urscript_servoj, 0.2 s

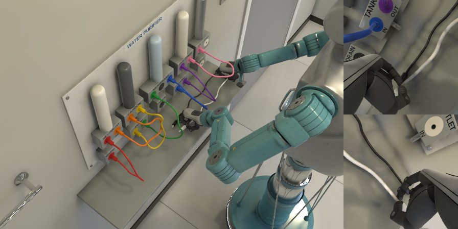R joints 30 20 -62 87 -4 -76 55, 461 -137 919, 1 -26 -97, 100 2 0, 0, tips 19 35 107, 22 51 108, 7 45 63. L joints 34 36 -78 96 -15 -68 78, 459 204 919, 25 25 -94, -97 4 -24, 0, tips 18 -38 106, 20 -54 107, 6 -45 63. Torso joints 503. Base. Camera -45 963 2273, 35 -47 -81, -80 -60 0
servoj([0.5296, 0.3444, -1.0788, 1.5250, -0.0736, -1.3250, 0.9581]) # right
rq_move(255) # right
set_thumb([0.019, 0.035, 0.107]) # right
set_index([0.022, 0.051, 0.108]) # right
set_middle([0.007, 0.045, 0.063]) # right
servoj([0.5879, 0.6276, -1.3614, 1.6678, -0.2695, -1.1823, 1.3557]) # left
rq_move(255) # left
set_thumb([0.018, -0.038, 0.106]) # left
set_index([0.020, -0.054, 0.107]) # left
set_middle([0.006, -0.045, 0.063]) # left
set_torso([0.503])
set_base([0.000, 0.000, 0.0000])

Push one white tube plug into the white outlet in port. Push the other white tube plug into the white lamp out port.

servoj([0.4728, 0.4439, -1.1040, 1.7518, -0.0710, -1.3674, 0.9076]) # right
set_thumb([0.018, 0.042, 0.103]) # right
set_index([0.021, 0.044, 0.104]) # right
servoj([0.5568, 0.7241, -1.3891, 1.8163, -0.2865, -1.1581, 1.3113]) # left
set_thumb([0.018, -0.043, 0.104]) # left
set_index([0.020, -0.048, 0.104]) # left
